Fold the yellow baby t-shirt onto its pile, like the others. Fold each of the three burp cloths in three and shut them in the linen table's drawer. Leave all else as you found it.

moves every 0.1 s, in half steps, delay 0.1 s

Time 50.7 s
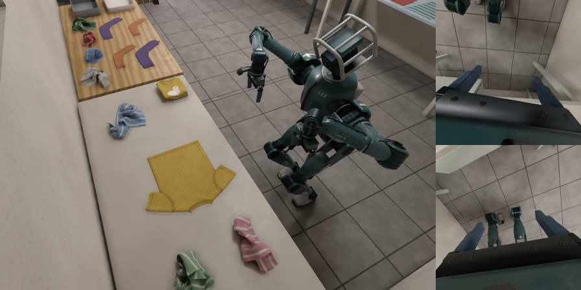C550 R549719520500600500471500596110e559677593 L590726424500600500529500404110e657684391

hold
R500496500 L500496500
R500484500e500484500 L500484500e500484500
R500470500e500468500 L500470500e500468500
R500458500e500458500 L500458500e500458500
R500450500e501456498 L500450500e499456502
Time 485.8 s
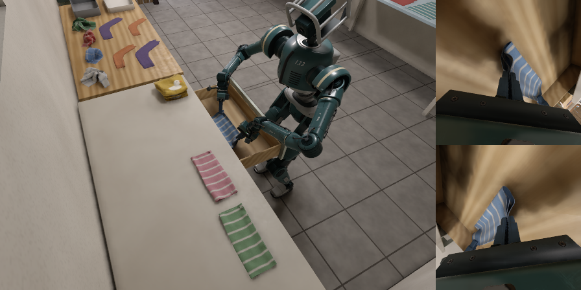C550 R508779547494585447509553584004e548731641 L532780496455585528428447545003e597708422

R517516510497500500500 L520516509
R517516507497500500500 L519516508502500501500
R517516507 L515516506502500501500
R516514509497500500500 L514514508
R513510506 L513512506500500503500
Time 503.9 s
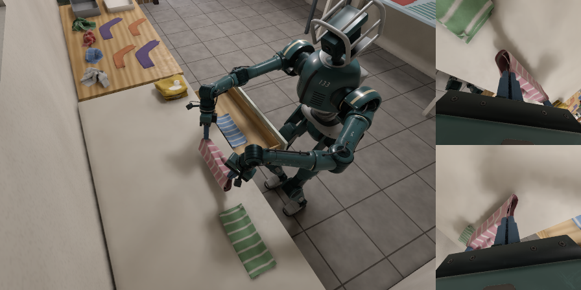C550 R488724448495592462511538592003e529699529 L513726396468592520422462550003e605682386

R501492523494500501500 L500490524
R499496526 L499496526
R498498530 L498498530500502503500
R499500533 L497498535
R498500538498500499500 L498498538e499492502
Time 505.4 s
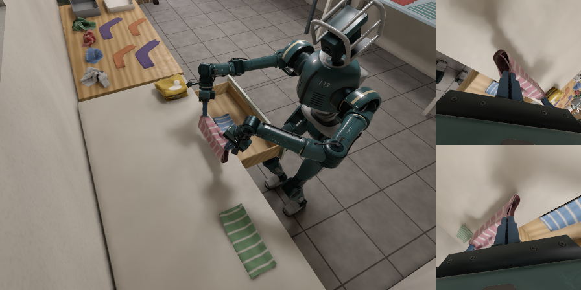C550 R486722485495590457511543589003e528707561 L510723433463590524425456549003e600680390

R496500568 L496500568502500501500
R496500568 L497500567
R496500568 L497500567502500501500e479490522
R497500567498500499500e520504548 L499498568
R500500566 L500498566502500501500
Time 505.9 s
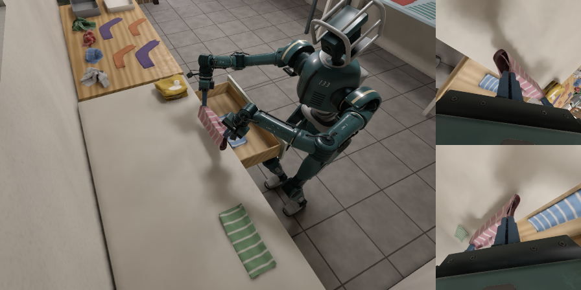C550 R485722503495590456511544589003e532707576 L509723451462589525425455548003e594679396

R501500564497498500500 L502500563
R500498562 L503500561500500503500
R504500557 L504500557500500503500
R506500553 L506500553
R509500550 L509500550502500501500
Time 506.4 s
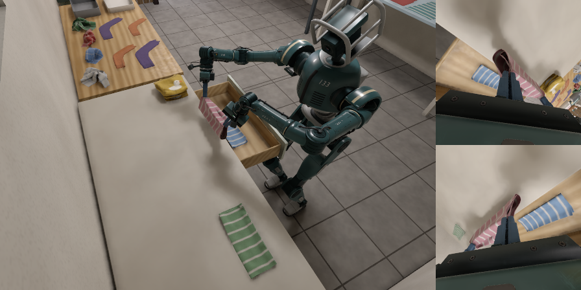C550 R486722520495589454510546588003e538707589 L510723467461589525426454548003e588677403

R511500547498500499500 L511500547
R513502544 L513504544
R516510540 L516508540
R520520541 L520520541
R524530542 L524530539
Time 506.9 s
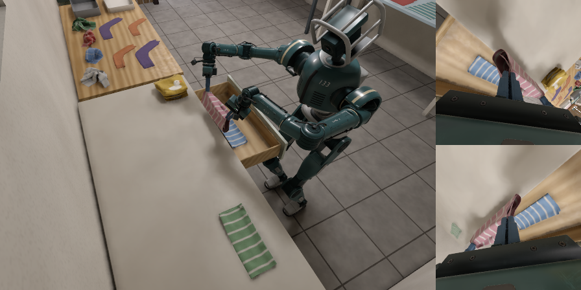C550 R489723532495588454510547588003e544705600 L514724480461588526426453548003e585677408

R526538540 L526540540e493510510
R525542535e544482546 L523544536e492510511
R519546528e536490535 L519544528
R515546520500500500500 L515546520
R508542513 L507542510
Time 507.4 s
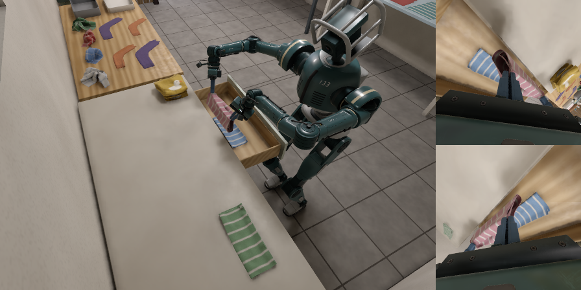C550 R495735541495588454510547588003e555701612 L520735489461588526426453548003e582680411

R504540505 L503540502
R500540500 L500540500
R500540500 L500540500
R500540500 L500538500
R498538499 L498538499
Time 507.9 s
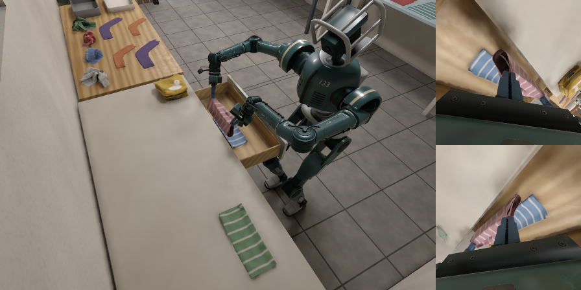C550 R496745542495588453510547588003e558701614 L521746490461588526426453548003e582687412

R498538499 L497538498
R497538500 L497536498
R497534500 L498534499
R497532498 L497534498
R497532498 L496532499
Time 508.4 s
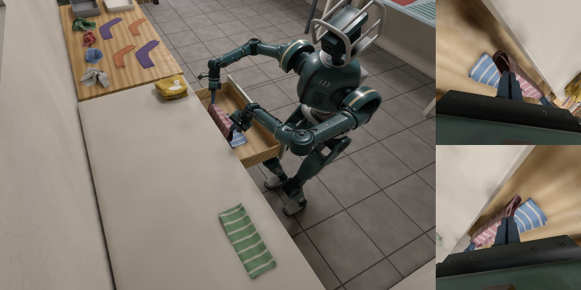C550 R495755542495588453510547588003e558705613 L520756489461588526426453548003e582692413

R497528498 L496528499e498508506
R498516499 L498516499
hold
hold
hold
R503502502 L503500502
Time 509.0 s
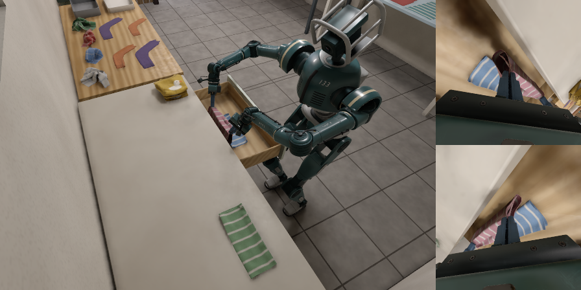C550 R495760541495588453510547588003e558708612 L520761489461588526426453548003e582695414

R511502505 L509502504
R515504506 L515504506500498500500
R515506506 L517506507
R514508508499500502500 L517508507
R516510509 L517510507
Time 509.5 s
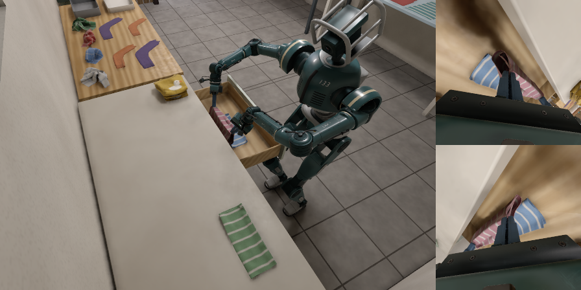C550 R498761542495588453510547588003e560706614 L522761490461588525425453547003e582695414

R517512507 L515512506
R517512507 L514514508
R514514508 L514516508499500502500
R513516506 L514516508
R511520505 L511520505500500503500
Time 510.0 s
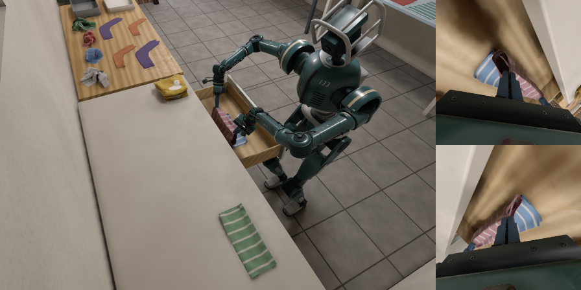C550 R502764545494588453510547588003e562701617 L527765492460588525426453547003e582697414

R511524505497500500500 L511524505
R513524506 L511524505503500502500
R513522506497500500500 L513522506
R514520508497500500500 L515520506502498504500
R516520509497500500500 L516518509
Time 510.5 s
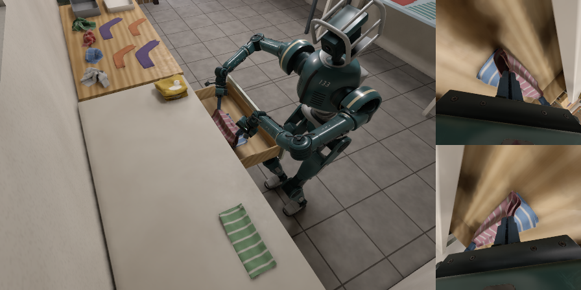C550 R505770546494587452510549587003e564700618 L530771494459587526426451547003e584702414

R516518509496500502500 L516520509502500504500
R516518509 L517520507
R515518506496500499500 L515518506
R515520506496500499500 L514518508503500502500
R514518508497500500500 L514518508502500504500
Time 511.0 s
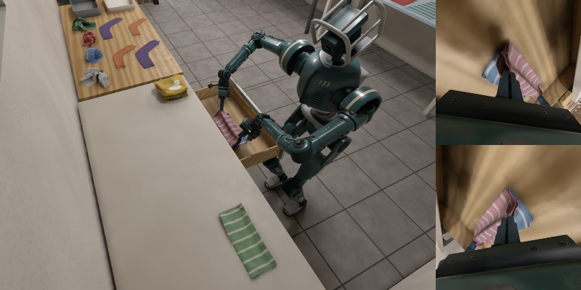C550 R509775548493586449510552585003e565696620 L534776496456586527427449546003e585707414

R514518508497500500500 L514518505502500504500
R513516506497500500500 L511518505
R511516505497500500500 L511516505500500503500
R511514505497500500500 L511514505500500503500
R509514504496500499500 L509514504
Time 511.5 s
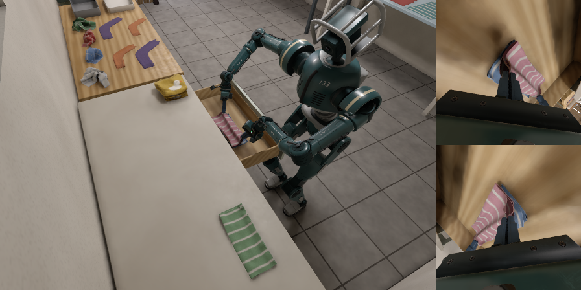C550 R513780550493584446510554584003e566695620 L538781498454584529429446545003e587711414

R509512504 L508512503503500502500
R508510503 L508510503
L504506501
R502502501
hold
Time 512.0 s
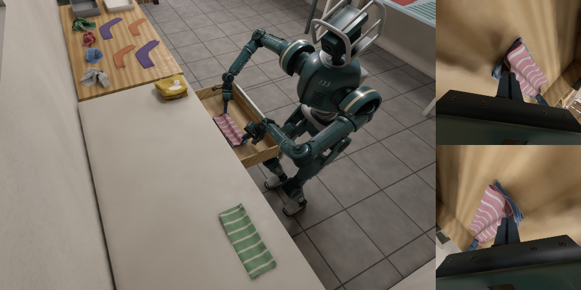C550 R515783551493583445510556583003e567695621 L540784498453583530430444544003e588714414

hold
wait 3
R502500501 L503500502
R504500501499500502516 L505500503500500500515
R506500502 L505500503
R505500503 L504500501
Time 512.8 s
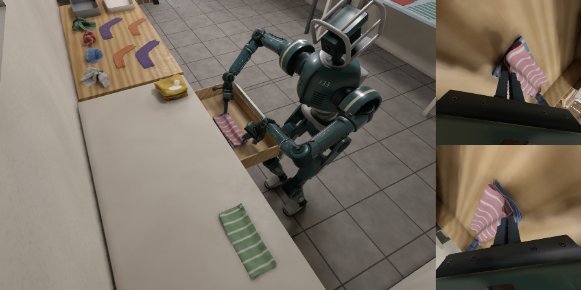C550 R516783551493583445509556582008e567694621 L540784499453583530430444544010e588715414

L504500501
R500500503 L504500498
hold
R500500503 L501500498
R499500504501500498500 L502500497498500499500
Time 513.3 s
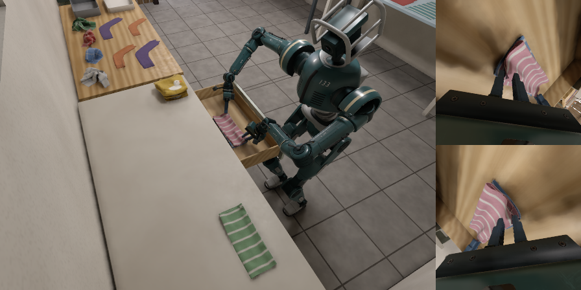C550 R516783552493583444509556582019e566693621 L541784499453583530430444544018e589715414

R499500509 L506500495
R499498512503500500500 L509500491498500499500
R498498513 L510500490498500496500
R496498512503500500500 L508498489498500496500
R496498512506500499500 L508496489498500496500
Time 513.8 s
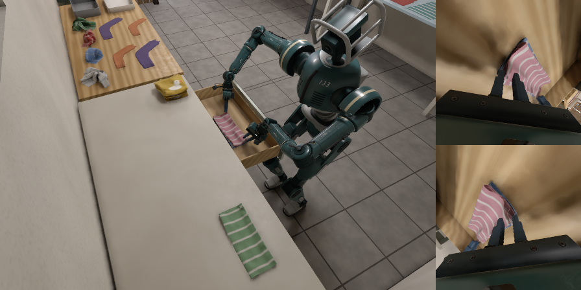C550 R516783555493584446510554583019e566691621 L543783497454584529429446545018e589714413

R495494514506500499500 L506494487496500495500
R495492511506500499500 L505492489495500494500
R493484510508500499500 L503484490496500492500e490474497
R491476509510500500500 L501476488496502492500e488466496
R489468505510500500500 L498470489496502492500
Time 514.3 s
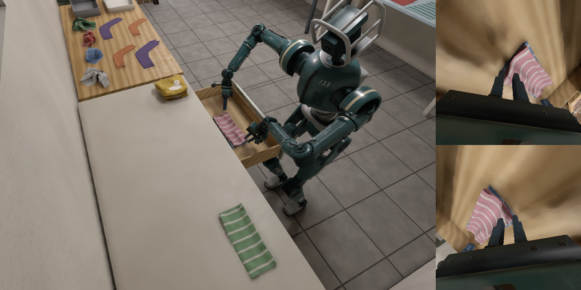C550 R514780558494587452510549587019e565687621 L544781494459588526426452547018e588710411

R490466500508500499503 L496466492496500492503
R490462497507500497500 L493462495495500494500
R488460496506500499504 L491460496496500495500
R486458495504500501500 L487458494
R484456491503500500500 L484454491500500497504
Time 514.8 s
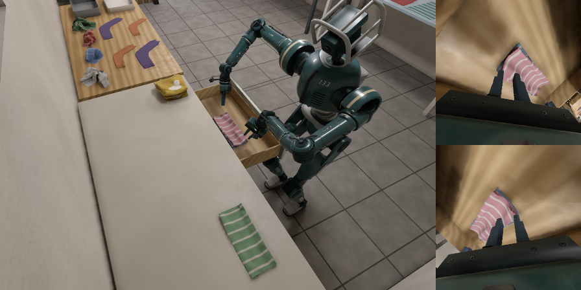C550 R511770558495590458511543590024e563679620 L543771492464591523424458549021e585701411

R483456490503500500500 L483454490498500496500
R480454491503500500504e497488498 L480452491
R480454491503500500500e497492498 L480452491497500498500
R480456491503500500500e498498499 L480452491497500498504
R480458491503500500500e497502498 L480456491
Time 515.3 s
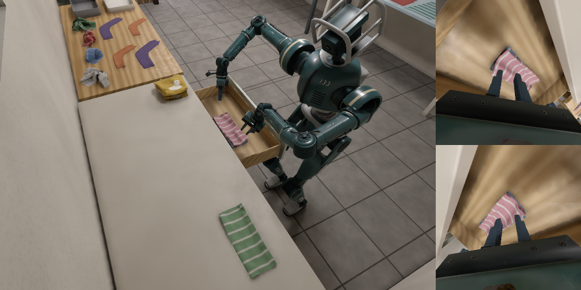C550 R506758555495592460511540591028e562675619 L538758489467592521423461550029e584692410

R481458489503500500503e493498495 L480458491500500497500
R483462490e490484490 L481462492
R486468492e488478489 L485466494
R491480496e493484493 L491480496
Re498498499
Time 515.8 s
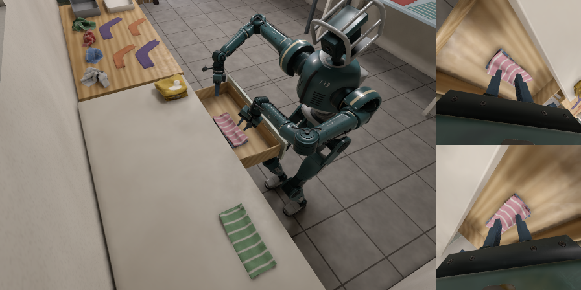C550 R502748553495592462511539592031e560672617 L533747487468593520422462550029e584687409

hold
hold
hold
hold
Re499512502
Re503530507
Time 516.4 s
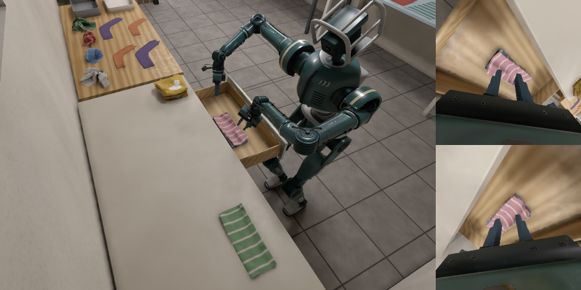C550 R502748553495592462511539592031e560672617 L533747487468593520422462550029e584686409

Re506544509
Re507552510
R500502503501500498500e505534506 Le502500501
hold
hold
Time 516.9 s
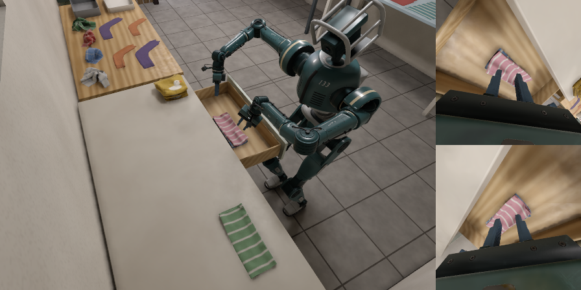C550 R502748553496592462511538592031e561679619 L533748487468593520422462550029e584686409

L500498500
hold
hold
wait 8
R500500503500502500500
R501498506500504500500
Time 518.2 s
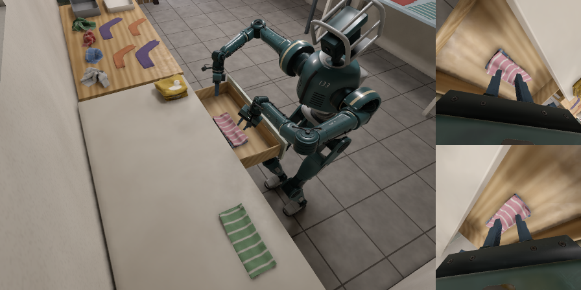C550 R501748553496592462511538592031e561680619 L533747487468593520422462550029e584686409

R500498507501504498500
R500498507501504498500
R501500508500506497500
R504498505498506496500
R505498503499506494500
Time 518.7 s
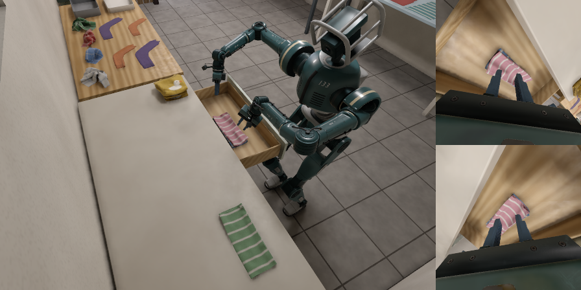C550 R502747555496593462516538591031e563684620 L533747487468593520422462550029e584686409

R503498500501506496500
R503500495500506497500
R504500488498504496500
R503500482499504494500
R502498477501502496500
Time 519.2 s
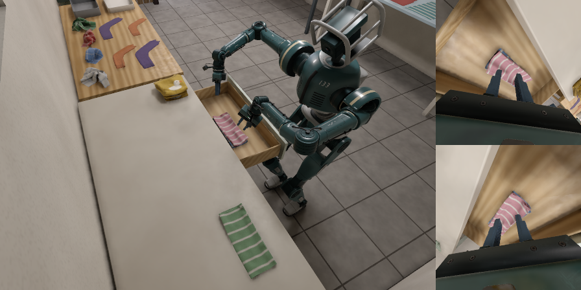C550 R503747553498592462522538590031e563683620 L533747487468593520422462550029e584686409

R501496471501500496500
R500492466501498496500
R498488462502498497500
R499486460503496500500
R497482459503494500500
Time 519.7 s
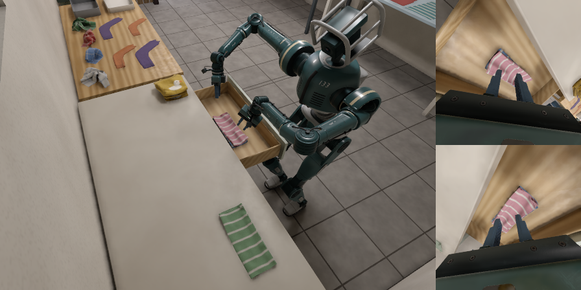C550 R503745545501593463523535591031e555669613 L533747487468593520422462550029e584686409

R496480458504494501500
R494478459506494502500
R495476462508494503500
R494476467507494505500
R495476469507496505500
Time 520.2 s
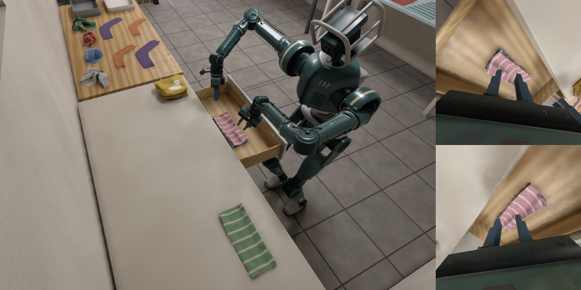C550 R501739534502595469517530594031e548660603 L533747487468593520422462550029e584686409

R495476472507496505500
R496478478508496506500
R497482483507498505500
R496484488504498505500e495504497
R497488490
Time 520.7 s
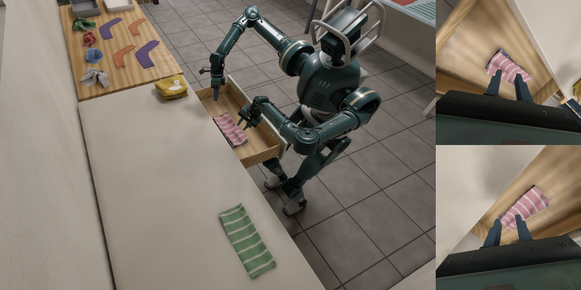C550 R500734528498597475513525596031e545653596 L533747487468593520422462550029e584686409

R498496496502500501500
hold
hold
hold
L498494486498500499503
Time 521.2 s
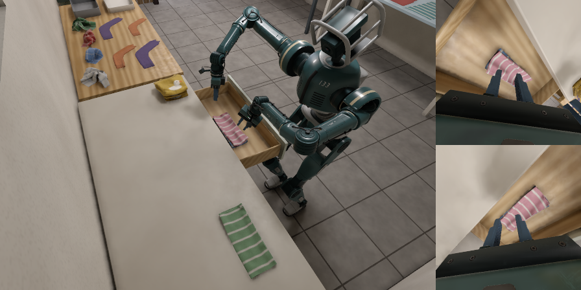C550 R500733527497597476512524596031e545653596 L533747487468593520422462550029e584686409

L494488471498500496500
L492482460498500496500
L492480455498500496500
L492478453498500496500
L490480449496500495503
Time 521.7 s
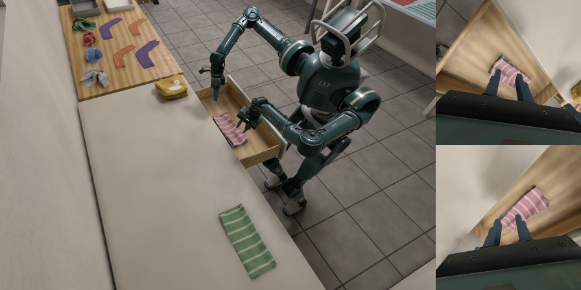C550 R500733527497597476512524596031e545653596 L531743478471594519421465550032e586684405

L488482445496500495500
L490484441496500495500
L488488438496500495500
L487492435496500495500
L489498433498500496500
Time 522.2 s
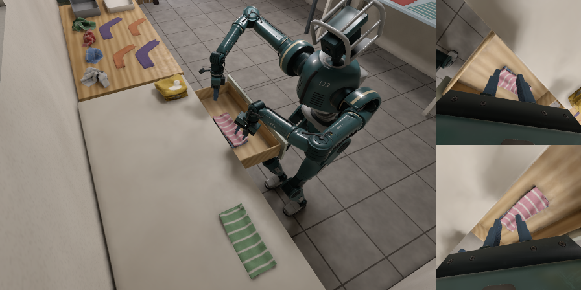C550 R500733527497597476512524596031e545653596 L528739462475596516420471552035e591682398

L488500430498500496503e519494479
L488500428496500495500
L486498426498500496500
L487498425498500496500
L487500425498500496500
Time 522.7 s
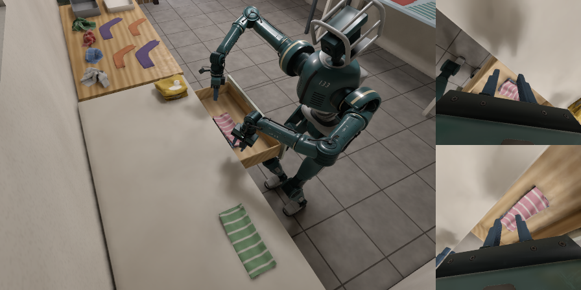C550 R500733527497597476512524596031e545653596 L524739443479597514418475552038e597681393

L489500426498500496500
L488500428498500496500
L488500428496500495500
L486500426495500497503e505496496
L488498428497500498500e505494496
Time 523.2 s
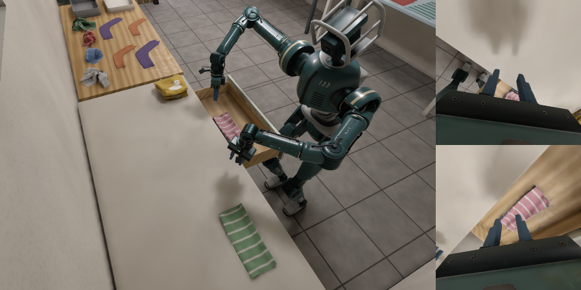C550 R500733527497597476512524596031e545653596 L521739423483598511418480553038e600682390

L488498430498500496500e503494500
L489500433
L488500438497500498500
R500500500 L491502440497498498500
L492500443497498498500
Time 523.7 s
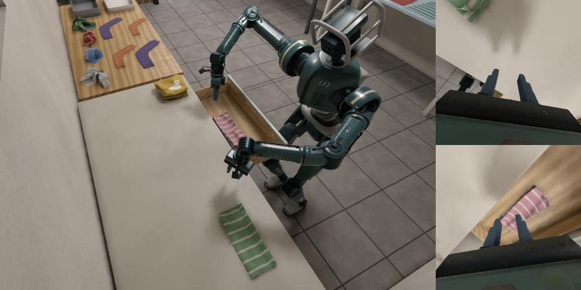C550 R500733527497597476512524596031e545653596 L518739404486599509417483553041e600682390

L493500448
L493500451500500497500
L492500455500500497500
L494500464498500499500
L497500480
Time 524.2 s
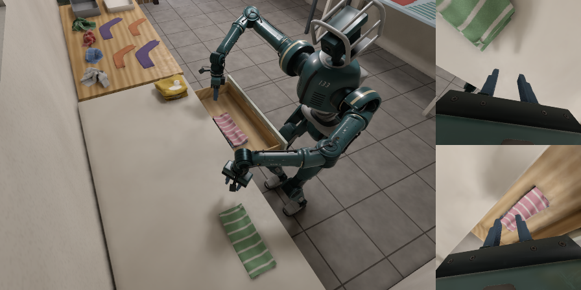C550 R500733527497597476512524596031e545653596 L516739391488599508416486553041e597683392

hold
L498500499498500499500
hold
hold
hold
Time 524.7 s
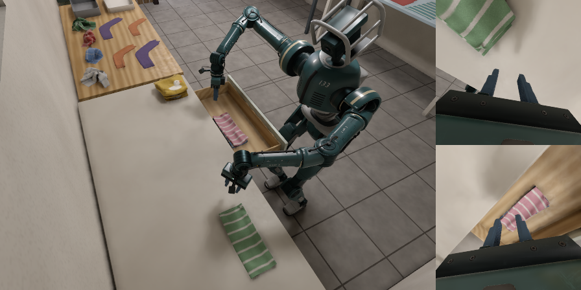C550 R500733527497597476512524596031e545653596 L515739389489599507416487553041e596683393

B500502500
B500505500
L501500498 B500509500
B500514500
B500518500
B500521500
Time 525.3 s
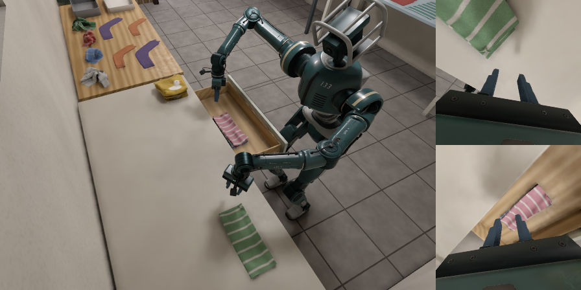C550 R501733524497597476512524596031e546653592 L517739386489599507416487553041e598683390

B500524500
B500527500
B501530500
B501532500
B500534500
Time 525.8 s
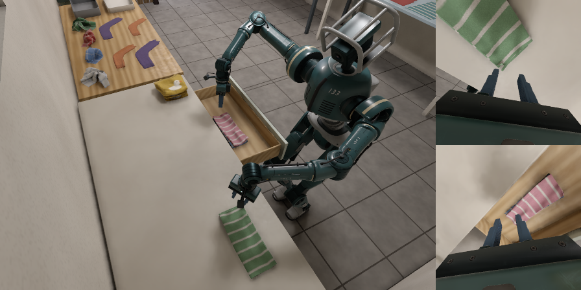C550 R507733511497597476512524596031e552653580 L523739374489599507416487553041e604683377

B500536500
B500538499
B500538499
B500538500
B501538500
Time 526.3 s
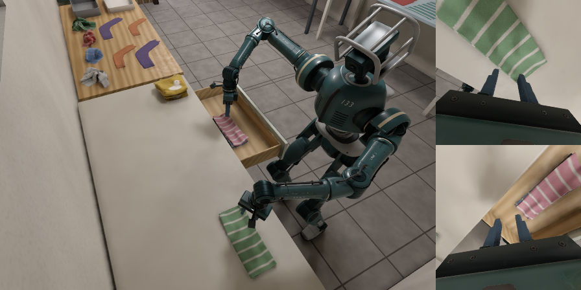C550 R516733494497597476512524596031e560653562 L531739356489599507417487553041e612683360

B501538500
B500538500
B500536500
B500534500
B500532500
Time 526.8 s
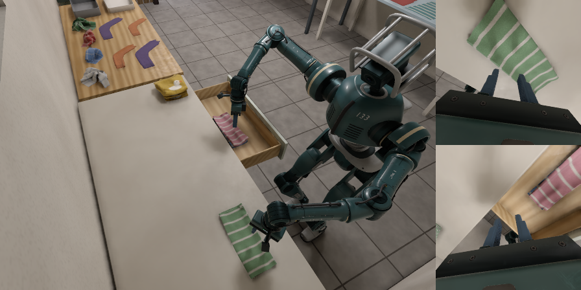C550 R524732475497597476512524596031e569653544 L539739337489599507417487553041e620683341

B500530500
B501527500
B501524500
B500521500
B500517500
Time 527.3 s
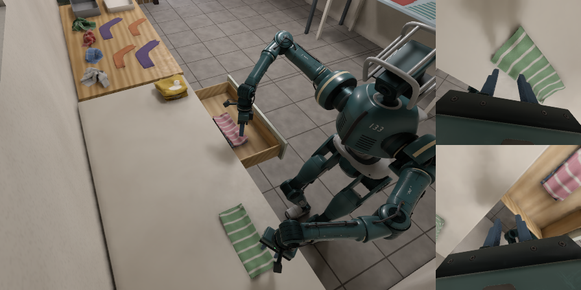C550 R531733461497597476512524596031e575653530 L546739323489599507417487553041e627683327

B500513500
B500510500
B500506500
hold
hold
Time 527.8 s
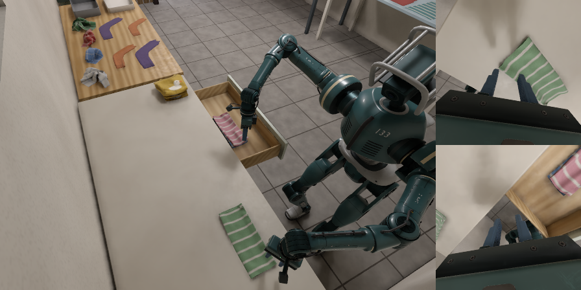C550 R534733455497597476512524596031e578653523 L549739317489599507417487553041e630683321

hold
hold
R499498504500502500500
R496496512500504500500
R494496518500508500500
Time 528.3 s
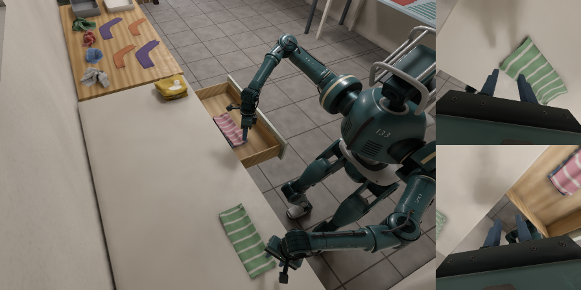C550 R533732455497597476513524596031e578653524 L549739317489599507417487553041e630683321

R493494524498510499500
R492492531498512499500e517502522
R493492537498514499500e521500525
R496492541497516498500e524506529
R496494544495518497500e526512533
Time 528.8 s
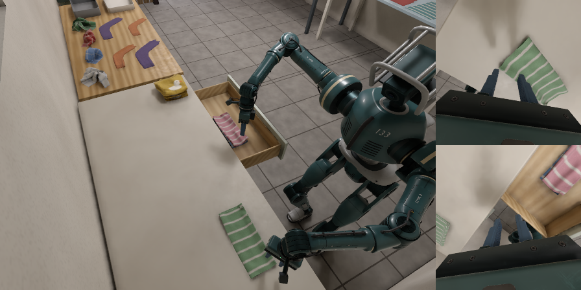C550 R532731462495597475522525594031e582654529 L549739317489599507417487553041e630683321

R496496547495520497500e527514534
R499498546493522495500e529520535
R503502544492522494500e531524536
R506506541490522493500e531530536
R510510534487522491500e529538535
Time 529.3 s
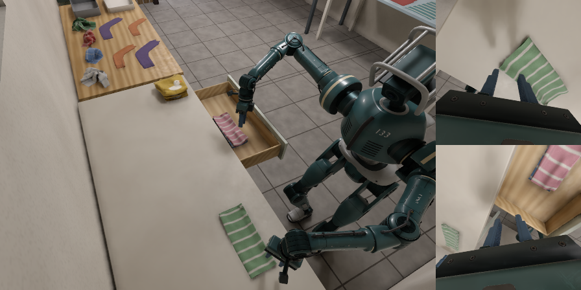C550 R531730474494595470540530586031e590659538 L549739317489599507417487553041e630683321

R515514528486520488500
R517518517485518487500
R518522506483516486500
R520526492483514483500e510562517
R521526481483512483500e508570513
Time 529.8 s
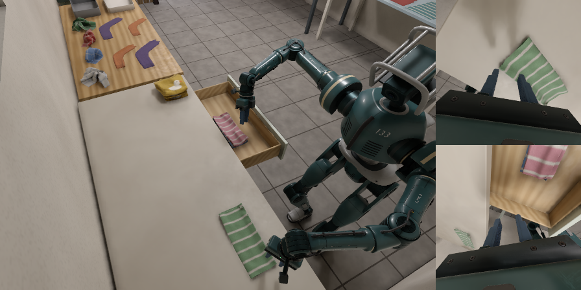C550 R535734480498590457559536573031e597672547 L549739317489599507417487553041e630683321

R518524468482508484500
R511520456480504486500e491570496
R505516447480500486500e483572486
R502510438482496487500e473568476
R499506428485494490500e465564466
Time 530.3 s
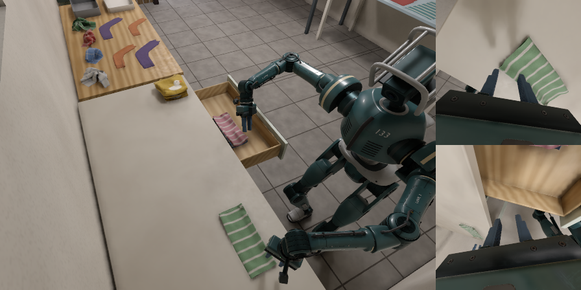C550 R539740471508581442568538563031e596691547 L549739317489599507417487553041e630683321

R498500420487492491500e458556458
R499494411489488492500e451548448
R501486408492484494500e447538440
R502478404495482497500e443526432
R505474403498480499500e442512430
